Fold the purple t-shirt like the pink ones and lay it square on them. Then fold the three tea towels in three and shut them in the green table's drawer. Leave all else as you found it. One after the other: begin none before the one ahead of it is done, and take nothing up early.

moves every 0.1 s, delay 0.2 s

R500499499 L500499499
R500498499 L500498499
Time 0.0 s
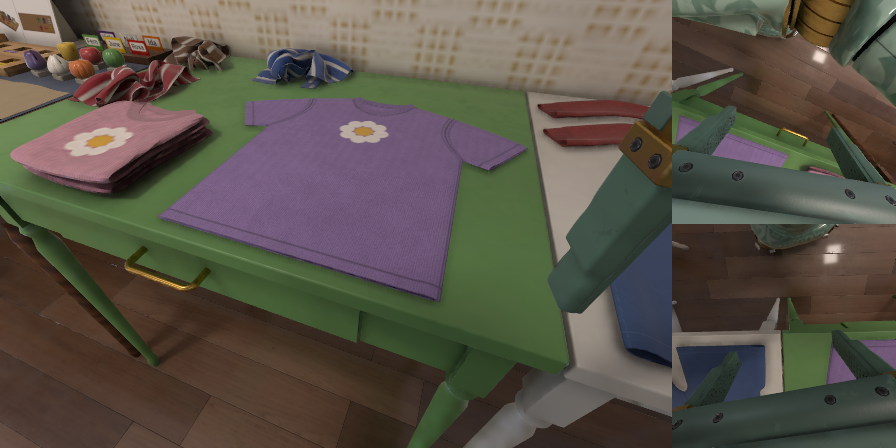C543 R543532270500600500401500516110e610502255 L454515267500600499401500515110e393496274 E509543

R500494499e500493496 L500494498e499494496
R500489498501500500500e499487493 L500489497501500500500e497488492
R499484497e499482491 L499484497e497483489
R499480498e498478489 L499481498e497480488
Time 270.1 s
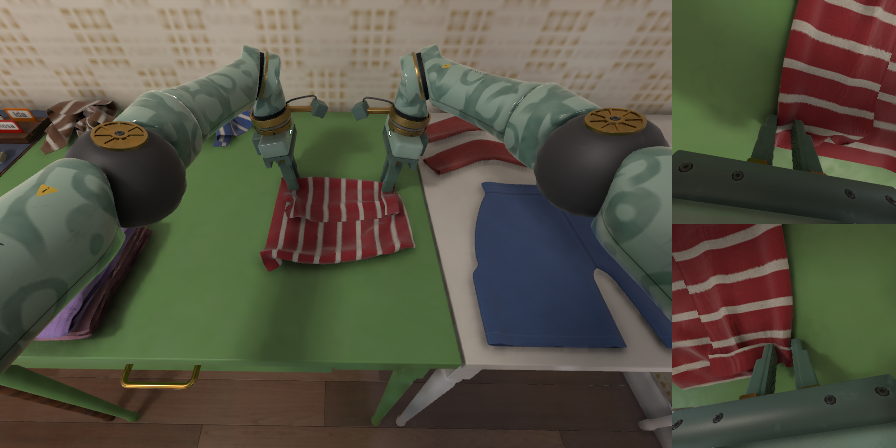C550 R525610367485599493499507600019e559544304 L477611369516598493501493400018e454546302 E500550

hold
R500500500500500500493 L500499499500500500494
hold
L500500500
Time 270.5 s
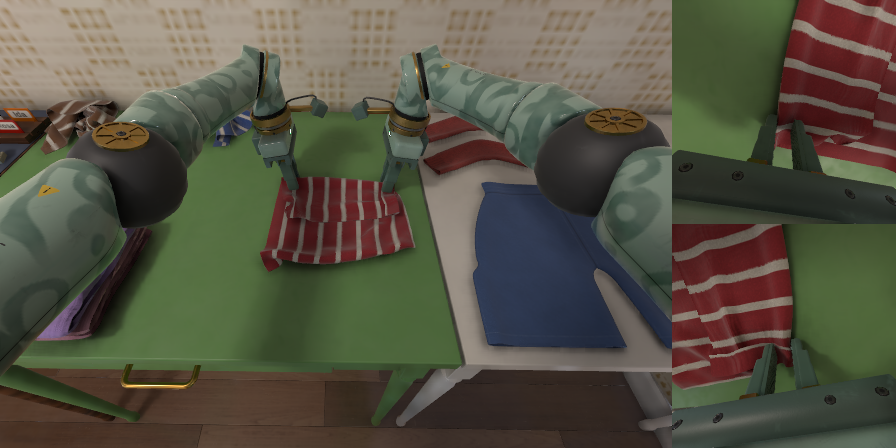C550 R525610367485599493499507600019e559544304 L477611369516598493501493400018e454546302 E500550

hold
hold
R500500500501500500495 L500499500500500500495
hold
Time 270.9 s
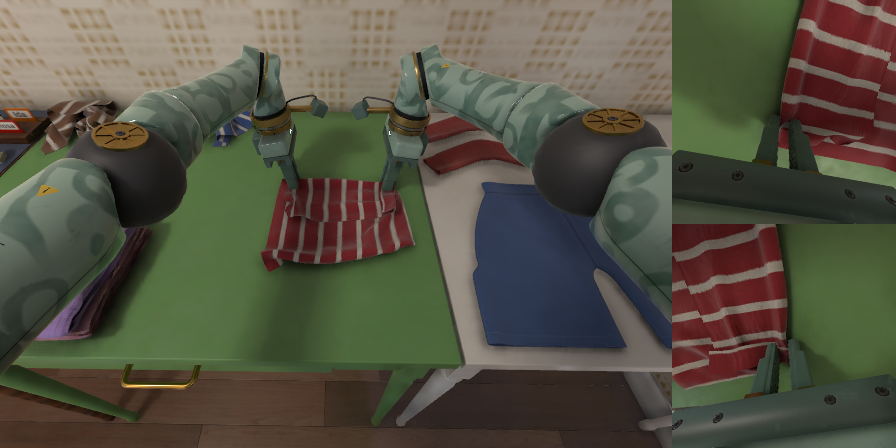C550 R525610368485599493499507600013e558544304 L477611369516598493501493400013e454546302 E500550

hold
hold
R500501499500500500495 L500500499500500500495
R500501500500500500495
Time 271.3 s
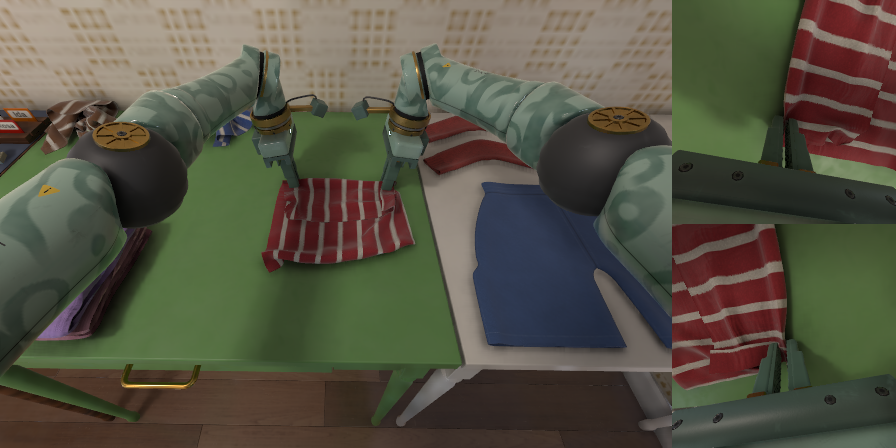C550 R525610368485599493499507600009e559544304 L477611369516598493501493400005e454546302 E500550

hold
hold
hold
hold
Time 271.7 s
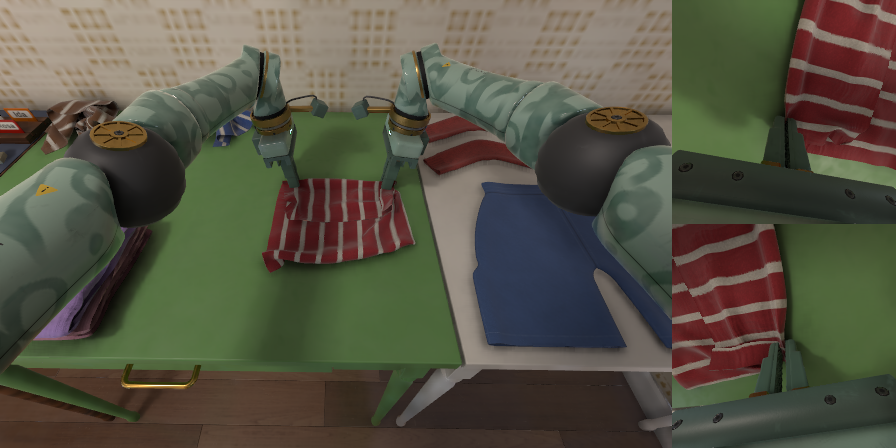C550 R525609368485599493499507600007e559544304 L477611369516598493501493400002e454546303 E500550

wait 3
R500495497501500500500 L500492499502500500500
R500489495503500500500 L500485495503500500500
R501482493504500501500 L499479491503500499500
R501478490503500501500 L500477488503500499500
R501474488503500501500 L500474486503500499500
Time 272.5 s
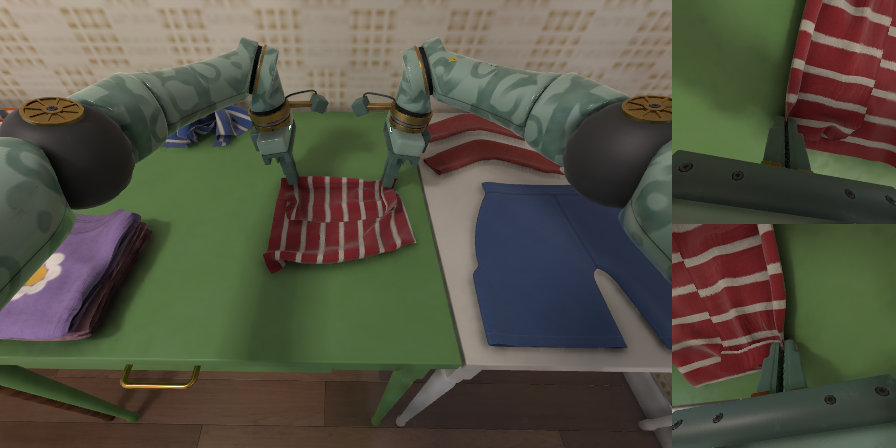C550 R525607366485599495499505600004e564541304 L477609368516599496501495400002e443542304 E500550

R500472487503500501490 L499472485502500499500
R500470485502500501500 L500469483502500499500
R501467482501500501500 L500466481502500500500
R501462480501500501500 L500462479502500500500
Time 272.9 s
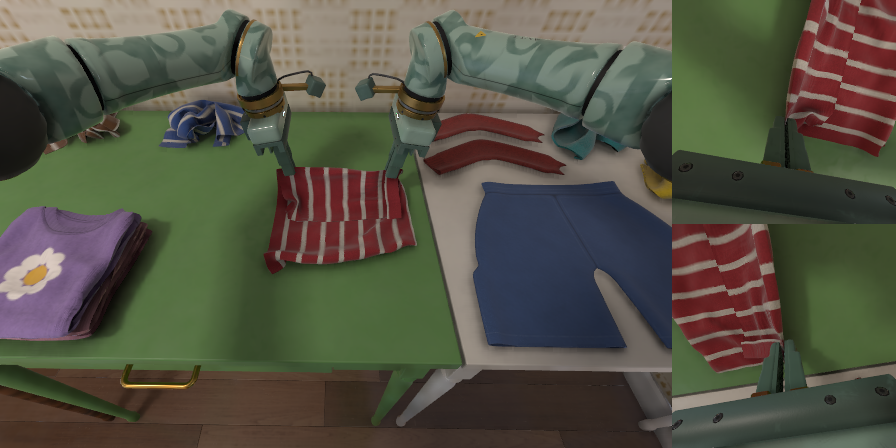C550 R525595361483599500499499600004e577534303 L477596362517598500501500400002e428533303 E500550

R501458478502501501500 L500458476
R501456475 L500456474501500499500
R501456473501500500500 L501456473501500499500
R501458473501500500500 L501458472501500500500
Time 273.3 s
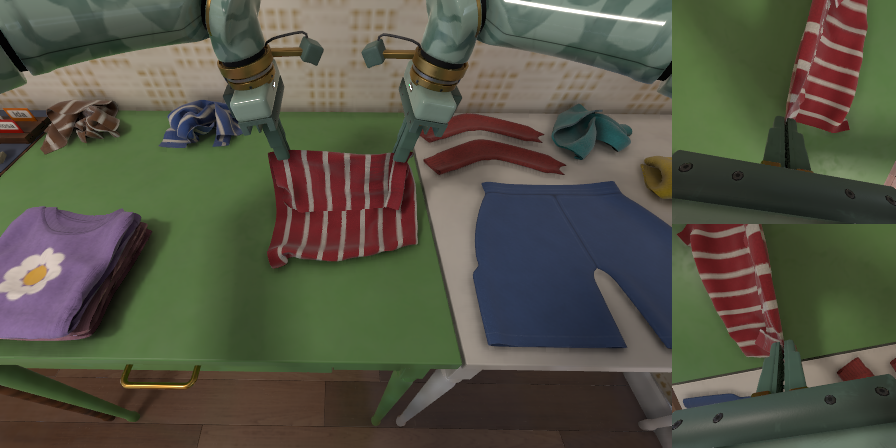C550 R526578352481598503500496600004e586524299 L478579352518598504501503400002e418522300 E500550

R501461473501500500500 L501462471501500500500
R502465473 L501465472
R501467473500500501500 L501468472500500500500
R501470472501500501500 L501470471501500499500
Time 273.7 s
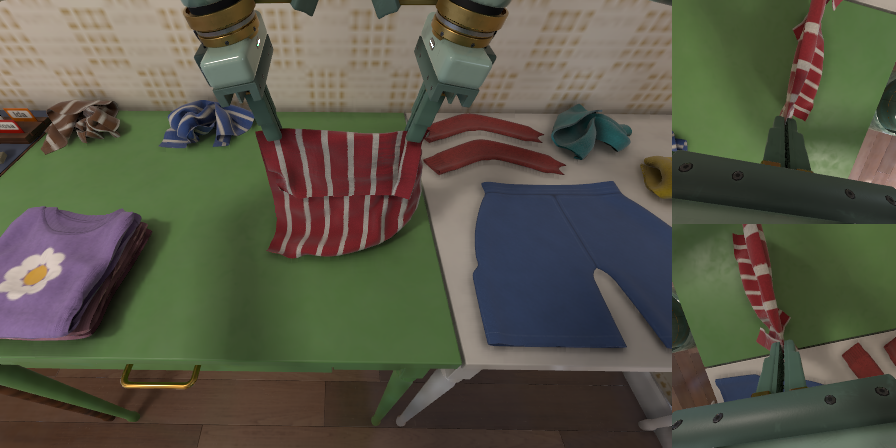C550 R526560341481598506500494600004e593514294 L478562341519598506502506400002e411512294 E500550

R502472472501500501500 L501472471
R502476471 L501476470
R502482471 L502483471e493487489
R502489472500500500500 L501489471
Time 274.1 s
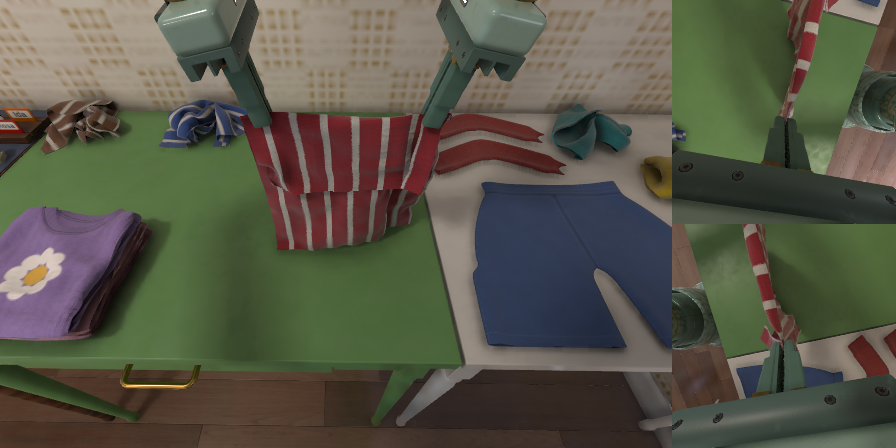C550 R527548329480598507500493600004e599508289 L479549328520598507502507400002e407505289 E500550

R501494473 L500495472500500500500
R501497473 L500498472
R501499473 L500498473
R502499473 L501498473
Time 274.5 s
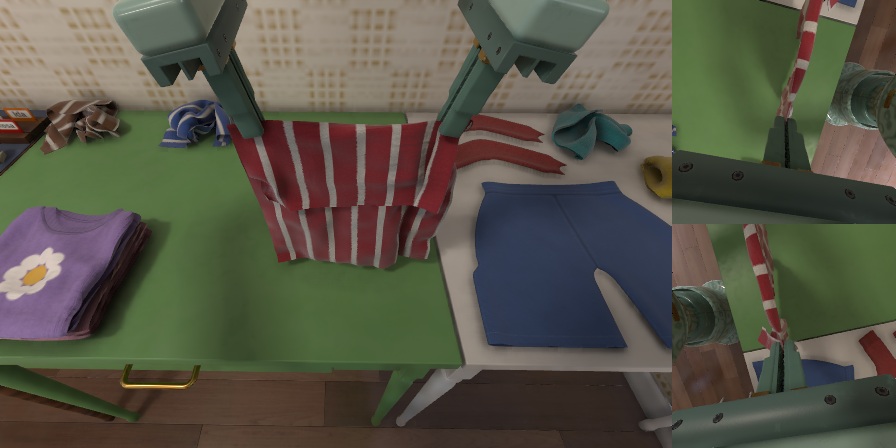C550 R528543318479598507500492600004e604505284 L480545317520598508502507400002e403501285 E500550

R502498473 L500499473
R501498472 L500500473
R500500473 L500500473
R501500481 L500499480
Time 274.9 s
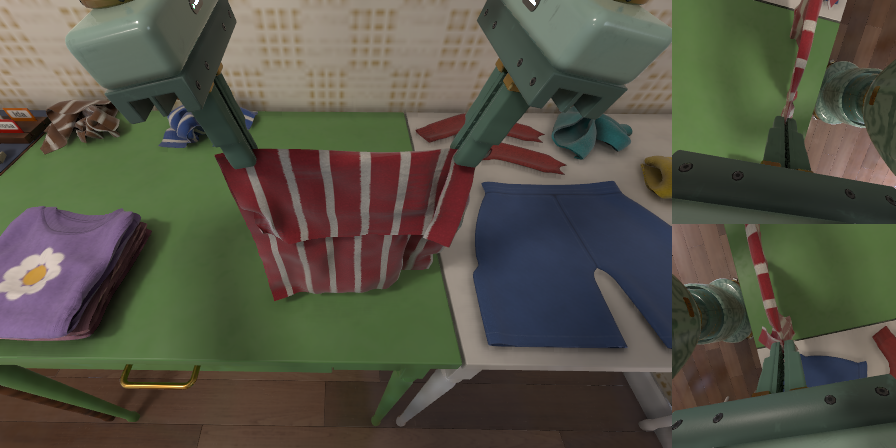C550 R528543304479598507500493600004e607505281 L480544304521598508502507400002e400500282 E500550

R501500491
hold
hold
L499500500
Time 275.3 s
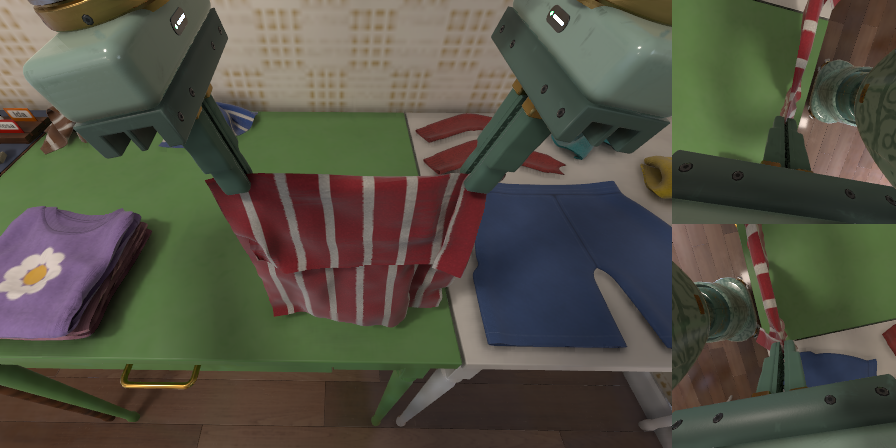C550 R528543298479598507500493600004e609505280 L480544297521598507502507400002e399500281 E500550

hold
hold
hold
hold
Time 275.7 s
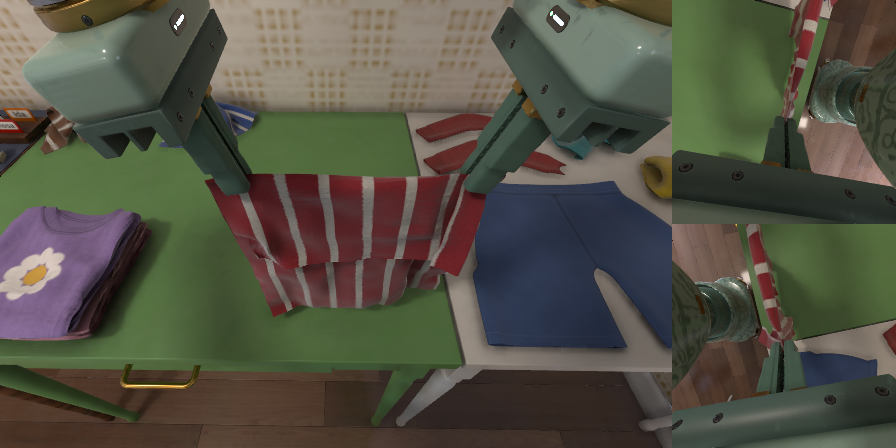C550 R528543298479598507500493600004e609505280 L480544297521598507502507400002e399500281 E500550

hold
hold
hold
hold
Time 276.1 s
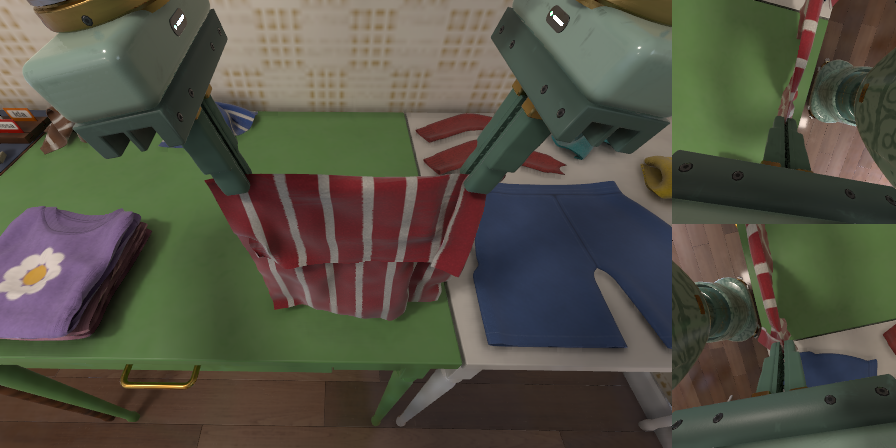C550 R528543298479598507500493600004e609505280 L480544297521598507502507400002e399500281 E500550

hold
hold
hold
hold
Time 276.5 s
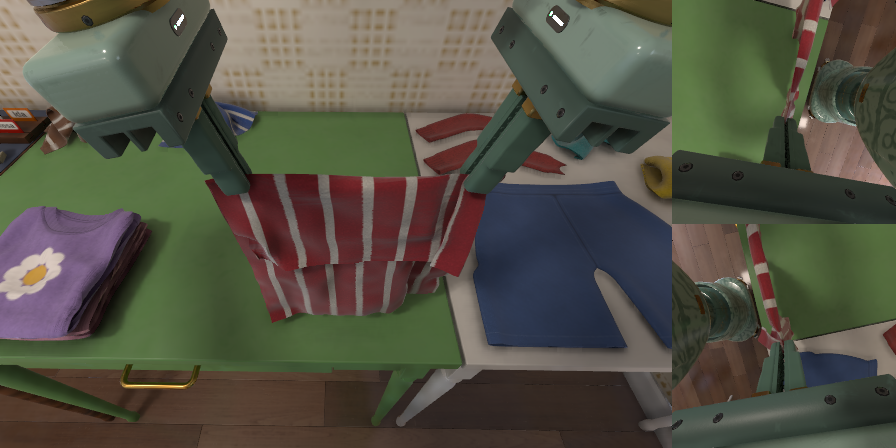C550 R528543298479598507500493600004e609505280 L480544297521598507502507400002e399500281 E500550

hold
hold
hold
hold
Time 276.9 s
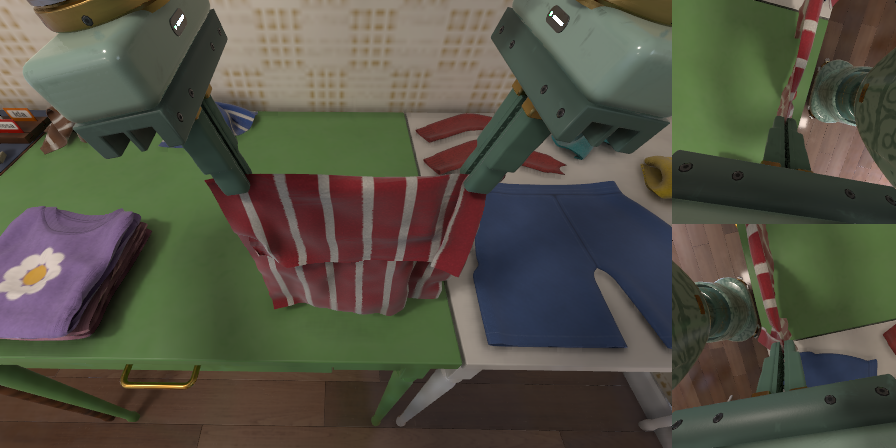C550 R528543298479598507500493600004e609505279 L480544297521598507502507400002e399500281 E500550

hold
hold
hold
hold
